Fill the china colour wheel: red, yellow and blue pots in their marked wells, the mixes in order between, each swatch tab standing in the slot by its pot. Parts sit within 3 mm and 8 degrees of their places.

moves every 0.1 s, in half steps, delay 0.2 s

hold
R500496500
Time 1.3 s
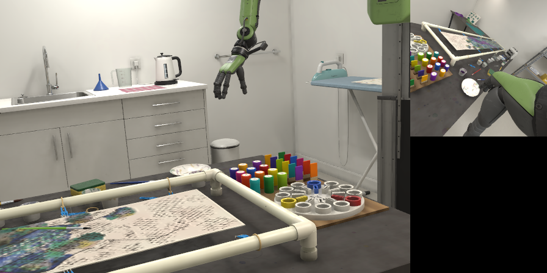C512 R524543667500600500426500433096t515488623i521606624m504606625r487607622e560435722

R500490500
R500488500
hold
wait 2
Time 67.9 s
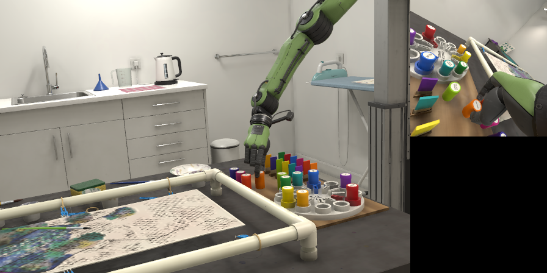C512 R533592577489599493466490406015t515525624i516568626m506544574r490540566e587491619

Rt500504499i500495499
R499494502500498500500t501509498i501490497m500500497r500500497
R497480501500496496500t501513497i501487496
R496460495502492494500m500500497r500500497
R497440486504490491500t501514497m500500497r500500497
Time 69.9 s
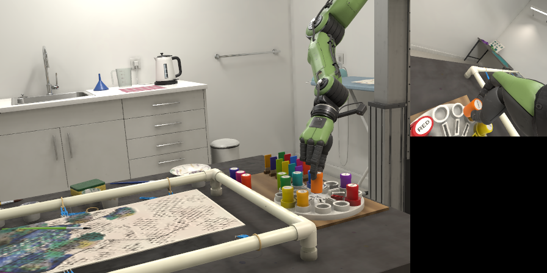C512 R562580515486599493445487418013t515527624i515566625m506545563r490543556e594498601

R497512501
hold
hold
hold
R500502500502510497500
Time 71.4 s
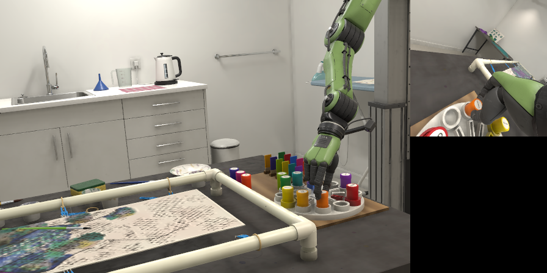C512 R563589514489599499438492422013t515527624i515566625m506545563r490543556e601501592

hold
Rt500509498i501490498
Rt500503499i500497499
R500500500t500499500i500501500
Rt500498500i500502500
Rt500497500i500503500
Rt500496500i500504500
Rt500493500i500506500m500499505r500498504
R500498500t500495500m500499506r500497506
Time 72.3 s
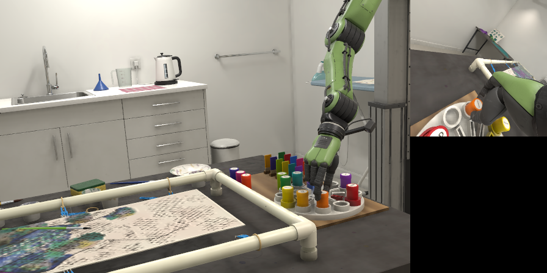C512 R563589514490599499438493422018t515524624i515569625m506545563r490543556e601501592

Rm500500506r500498507
Rm500500506r500500505
Rm500500505r500500504
Rm500500504
hold
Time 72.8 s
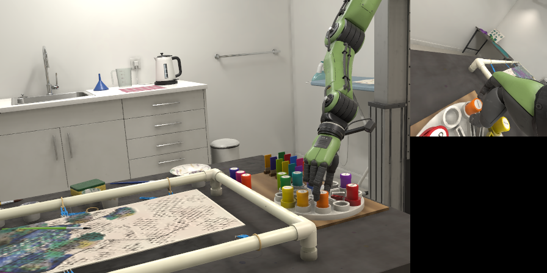C512 R563589514489599499438492422025t515519624i515575625m506544571r490540564e601501592

R500498500
R500494500
R502484501499500502500
R498472506499502502500
R484458525500504504500
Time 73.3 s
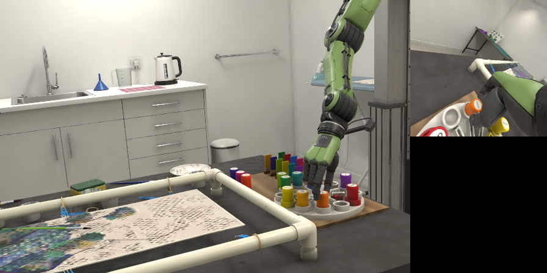C512 R562587514489599498438492422026t515519624i515575625m506544574r490540566e600501594

R468450546500508507500
R454456568503510507500
R444470583505512508500
R440482590507514507500
R438490589507514507500
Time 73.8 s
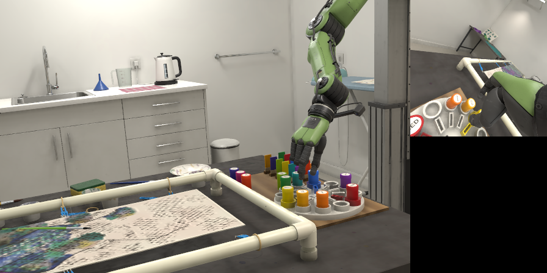C512 R553577528484599501433490426026t515519624i515575625m506544574r490540566e588492608

R437496590506514506500
R437500590507514504500
R437500590507516504500
R436500592507516504500
R438500589507514504500
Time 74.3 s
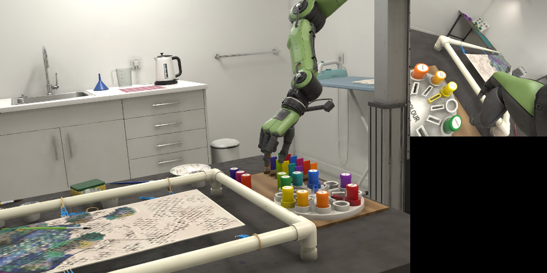C512 R537576552480597509424490435026t515519624i515575625m506544574r490540566e579482617

R443500585507514504500
R454496568504512505500
R466496549503508502500
R484498525502504501500
R495500508
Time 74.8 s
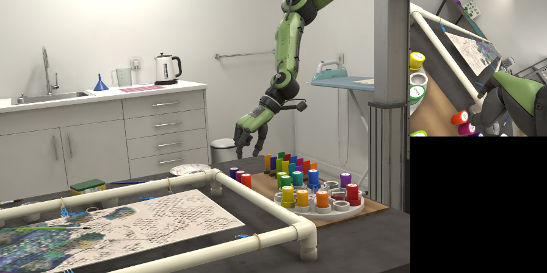C512 R523575571478596515418490443026t515519624i515575625m506544574r490540566e575475622

hold
hold
hold
R500508500e500510500
R500524500e500526500
R502542501e503542499
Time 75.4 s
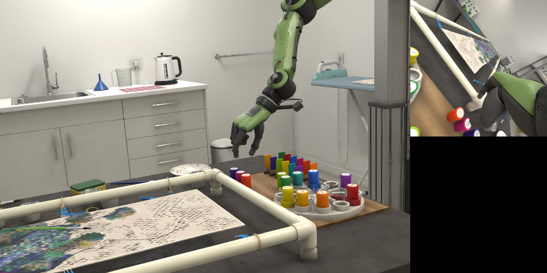C512 R522575572477596516418490444026t515519624i515575625m506544574r490540566e575476622

R501552498e506554499
R500552500e504552498
R500550500e503550499
R502544501e499542502
R502530501e491530503
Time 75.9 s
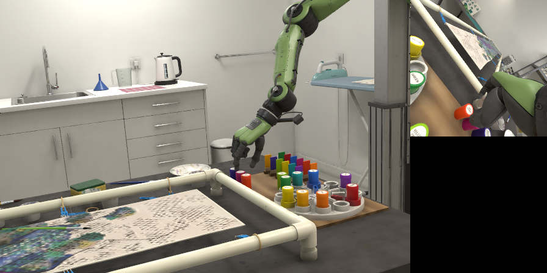C512 R522587572478596516418490444026t515519624i515575625m506544574r490540566e576489622

R500512500e492512502
hold
hold
hold
hold
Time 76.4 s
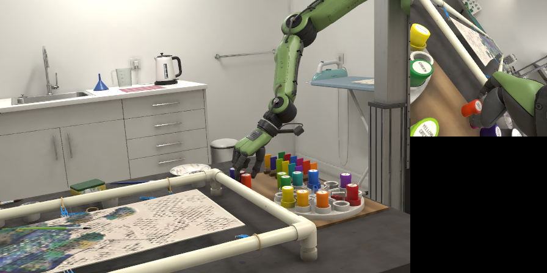C512 R522592572477596516418490444026t515519624i515575625m506544574r490540566e575492622

R500502500t500504500i500495500
R502504501t500505500
Rt500505500i500494500
Rt500504500i500494500
Rt500504500i500494500
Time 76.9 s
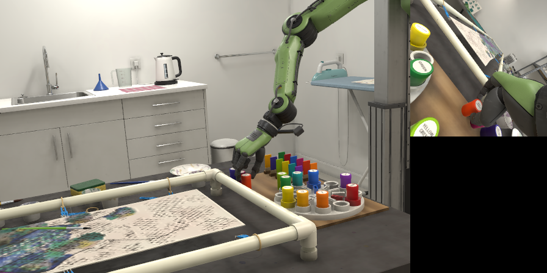C512 R522593573478596516418490444019t515523624i515570626m506544574r490540566e576493622

Rt500504500i500494500
Rt500501500i500498500
R500496500t501505499i501493498m500500499r500500499
R501480498502496504500t501510497i502489496m500500497r500500497
R506460494506492506500t501513497i502487496
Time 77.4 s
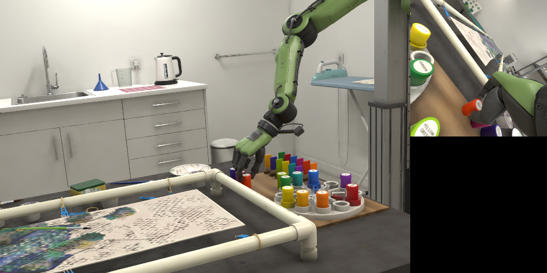C512 R522593573478596516418490444015t515525625i515565626m507544574r490540566e575493622

R517440480506486509500i502489497m500500497r500500497
R533430464508480510500t501514497i502488497m500500497r500500497
R555440445506478506500m500500497
R572460432503478502500m500500497r500501497
R579474425500478500500
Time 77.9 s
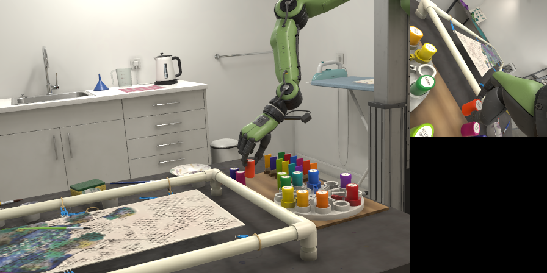C512 R528578565469593517427488433013t515526624i516564625m507544569r490540561e567476617

R579480422498478496500m500500497r500501497
R578488419496478495500
R577494417496478495500m500500497r500501498
R577496417498478496500
R577498417496476495500
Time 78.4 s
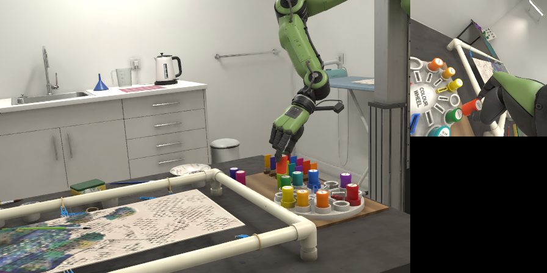C512 R549574544468594510441488420013t515526624i516565625m507544565r490542557e569481615

R577504417496476495500m500501499r500501499
R575510417496476495500
R573520421496476495500
R563530429498478496500
R540540452501484498500
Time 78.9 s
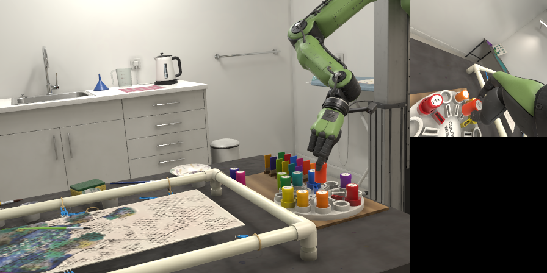C512 R569576522471596500459488410014t515526624i516565625m507545563r490543556e581502612

R520544477503490499500
R504530493503494499500
R500510500
hold
hold
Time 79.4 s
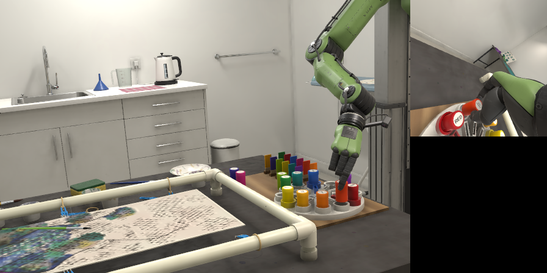C512 R575584515472596500467490406014t515526624i516565625m507545563r490543556e590512607

hold
hold
R500504500503506499500
R501510498504508498500
R501516498
R500518500503500499500
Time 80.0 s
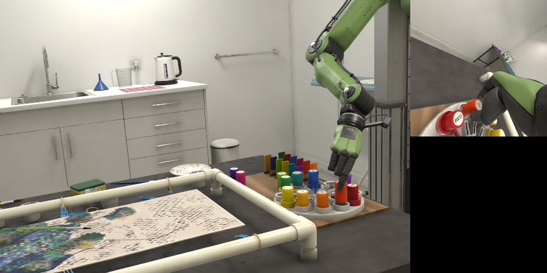C512 R575585516473596502464491407014t515526624i516565625m507545563r490543556e591513607

R500520500502496501500
R500518500500494500500
hold
R502504501
hold
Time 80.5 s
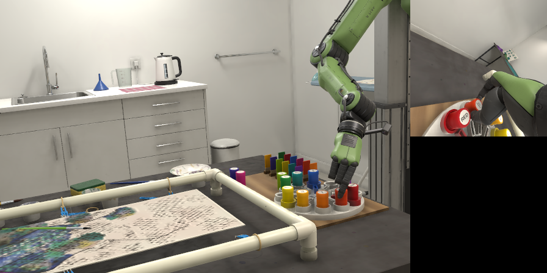C512 R574589515473596502466492406014t515526624i516565625m507545563r490543556e594515606

hold
Rt502510498i501491498
R500500500t500503499i500497499
Rt500499500i500501500
Rt500498500i500502500
Rt500497500i500503500
Rt500496500i500504500
Rt500494500i500508500m500499505r500498504
Rt500496500i500506500m500499506r500499505
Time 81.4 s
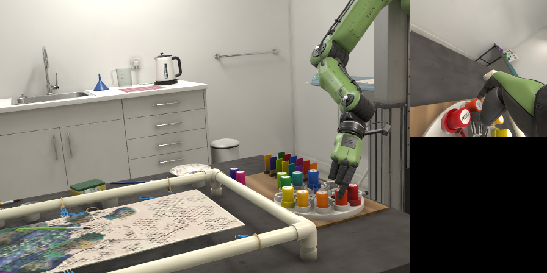C512 R575589516473596502466492406019t515523624i515569626m507545563r490543556e594515606

Rm500500506r500500506
Rm499500506r500499506
Rm499499505
Rr500499503
R501498503
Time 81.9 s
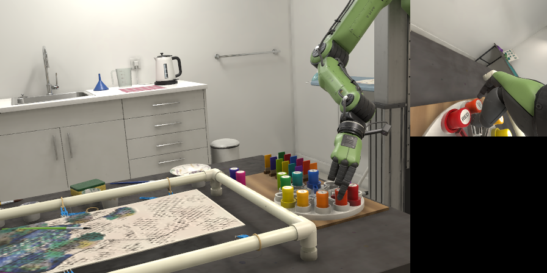C512 R575589515473596502466492406026t515519624i515575626m506544573r490541564e594515606

R501496503
R501494503
R497484505496500500500
R492474512491500496500
R474472533489502495500
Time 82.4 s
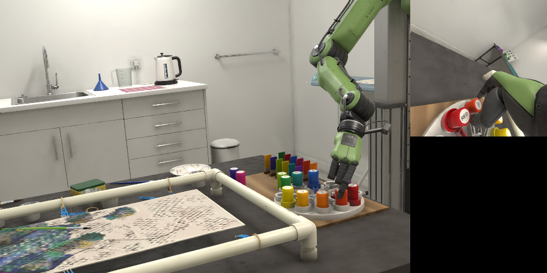C512 R574588516473596501466491406025t515519624i515575626m506543574r490541566e592514607

R457478556493504493500
R447486568495506492500
R446492570498508489500
R443496570500508486500
R440500571501508484500
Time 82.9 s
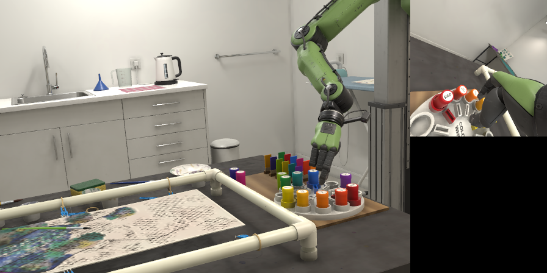C512 R564583529480598496462488408025t515519624i515575626m506543574r490541566e578498616

R437502576505508482500
R433502578506510480500
R430502579509512479500
R429500580509514479500
R429500580507514478500
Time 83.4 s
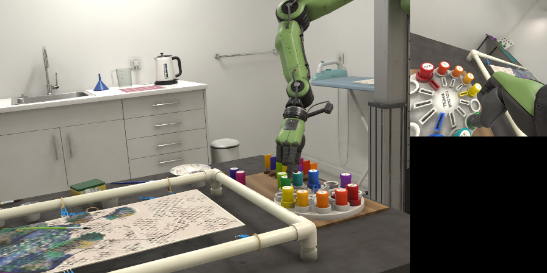C512 R548583549496600500453498412025t515519624i515575626m506543574r490541566e568479617

R428500582504516479500
R430500583503518481500
R433500585501520484500
R433500585497520486500
R433500585495522490500
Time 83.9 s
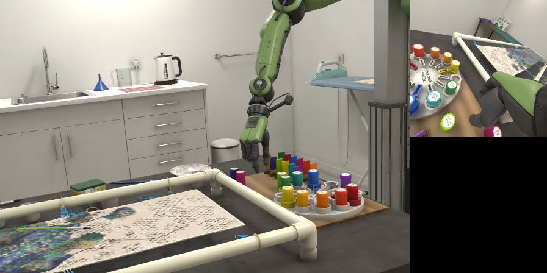C512 R530583571515599502441510420025t515519624i515575626m506543574r490541566e567475620

R438506581493524496500
R445514574492524502500
R463520554491520503500
R481520530492516502500
R494514510
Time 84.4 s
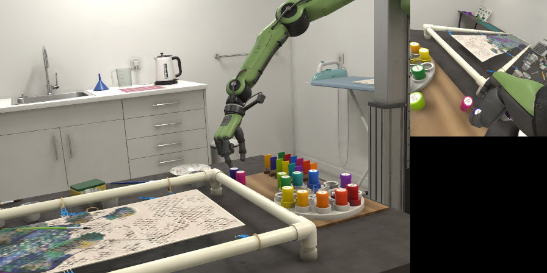C512 R515585590518598492427507432025t515519624i515575626m506543574r490541566e572486626

R498506503
hold
hold
R503512499498502506500t501504500i500495500
R503524499496502509500t501505500
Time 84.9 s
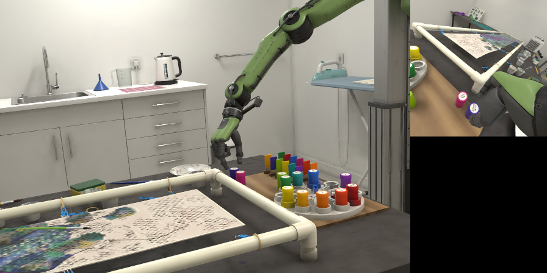C512 R514587592517598489424506435025t515519624i515575626m506543574r490541566e574489626

R503526499497500508500t500505500i499494500
R501520498498500506500t500504500i500494500
R500512500t500504500i500494500
Rt500504500i500494500
Rt500501500i500498500
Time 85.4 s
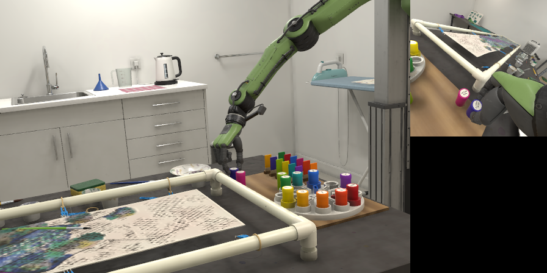C512 R514592591511599487424500435015t515525624i515567626m506543574r490541566e577495624

R501496498500498500500t500504499i501494498
R501484498501492498500t500509498i501489497m500500498r500500498
R498470499500486496500t501513497i502486496m501500497r500500497
R497450498503478495500
R501438491505470492500t501514496m500500497r500500497
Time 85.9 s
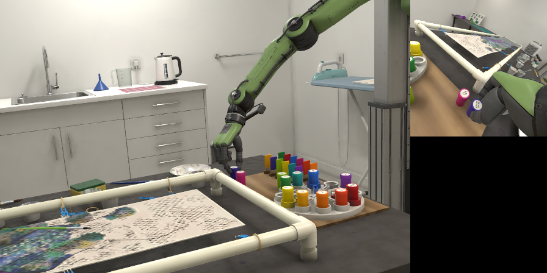C512 R514590591513598488427502432013t515525624i515564625m506543572r490541564e576493625

R517440480506464487500m500500497r500500497
R536454471505464484500m500500497
R549466460504464486500t501513497m500500497r500501497
R561476456503466485500
R572482451503466485500m500500497r500501497
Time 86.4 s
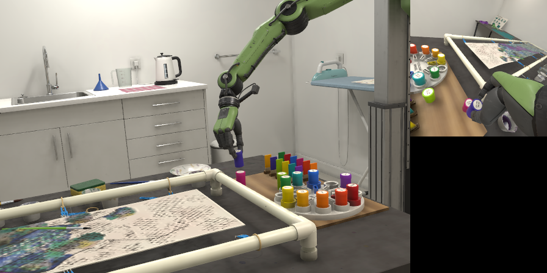C512 R521577586525597499452511413013t515526624i516564626m507543567r490541560e569479623

R577486450503464488500
R585490445502464489500
R590492441501464491500t502514497m500501498r500501499
R596494440500464493500
R596498443500468496500
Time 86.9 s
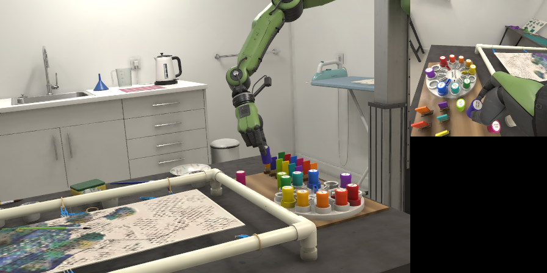C512 R542574572534593511483517403013t515526624i516564626m507544564r490542556e565470616

R598502444498470496500
R598504447494474501500
R599510450490480505500
R596514457483486508500
R575528477481500514500
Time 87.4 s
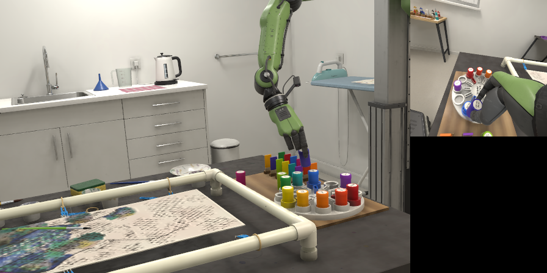C512 R567575558531594516508514401013t515526624i516564626m507544563r490543556e564465608

R548538493482512517500
R525538502486516515500
R512530503491514511500
R504516500496508507500
hold
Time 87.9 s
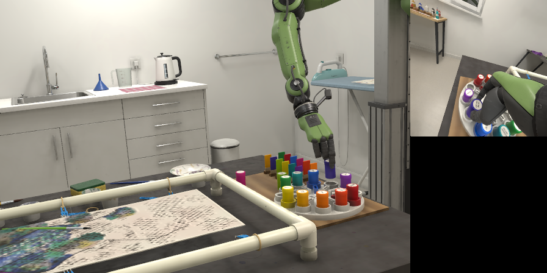C512 R579583555519598502501502400013t516526624i516564626m507544563r490543556e567476619

R500500500
hold
hold
hold
hold
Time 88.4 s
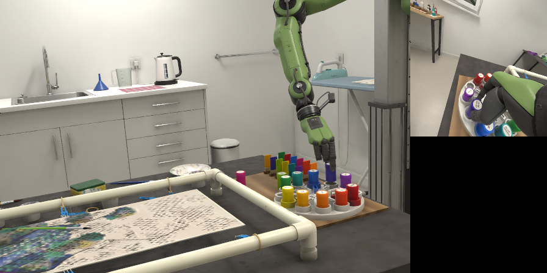C512 R579584555518598501500501400013t516526624i516564626m507544563r490543556e568477620

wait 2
R502504501499504502500
R503510499500508504500
R503514499498514503500
R501518498499520502500
R499520502499522502500
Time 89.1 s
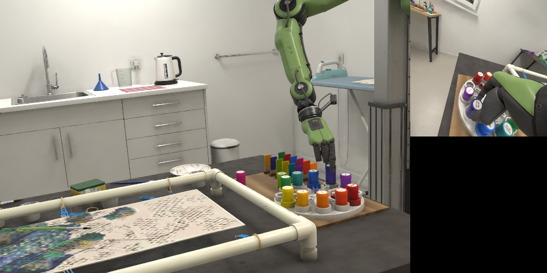C512 R579586555517599500494500400013t516526624i516564626m507544563r490543556e569480622

R502518501500520500500
R502512501500514500500
hold
hold
hold
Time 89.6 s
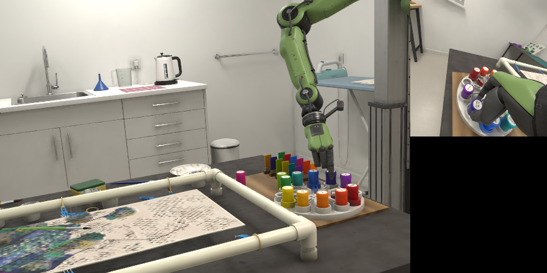C512 R579589555516599497480500402013t515526624i516564626m507544563r490543556e572485626

Rt501507499i501493499
Rt499500500i500499500
R499498502t500499500i500501500
Rt500497500i500503500
R501498503t500496500i500504500
R502496501501498498500t500493500i500509500m500499503r500499502
R502488501502494497500t500496500m500499506r500499505
R497484501502490494500m500499508r500499505
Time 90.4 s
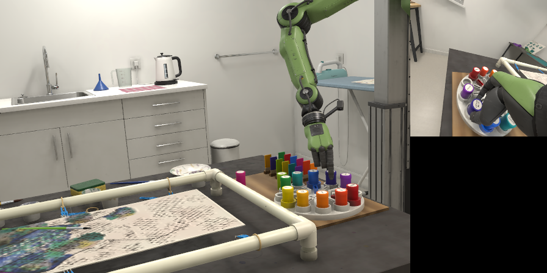C512 R579589555516599497480501402020t515522624i516569626m507544563r490543556e572484626

R481476504503484492500m500500506r500499506
R462474511504480491500i499500500m500501505r500499505
R442478524505484492500r500499504
R425486535504490493500
R416492541499494494500
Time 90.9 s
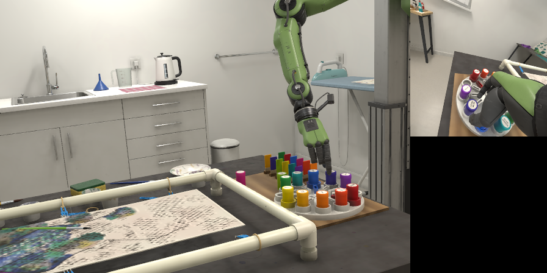C512 R574584557523597503493505400026t515519624i515576626m507544573r490541565e567475619

R414498545495498497500
R417506544489502502500
R427514539487506506500
R453522529487508506500m500500501
R478524516488508504500
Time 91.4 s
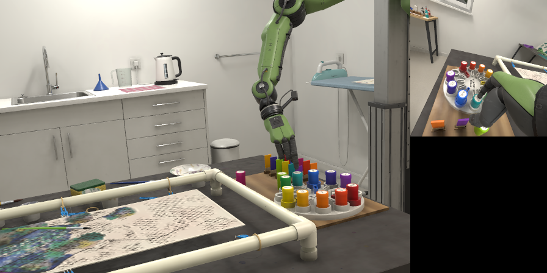C512 R552583567524597499495500400026t515519624i515576626m507544574r490540566e569480623

R494516506
R497506501499502502500
hold
hold
hold
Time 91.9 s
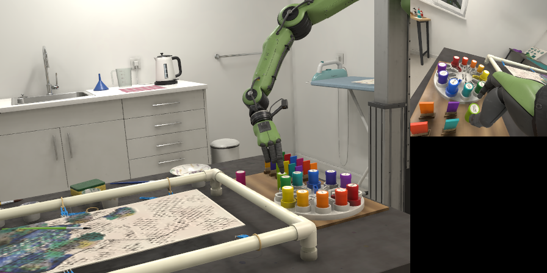C512 R547587570521597492491493401026t515519624i515576626m507544574r490540566e572486625

hold
R503500499
hold
R501500498
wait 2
R502514501498502503500t500505500i500493499
R503526499496506507500
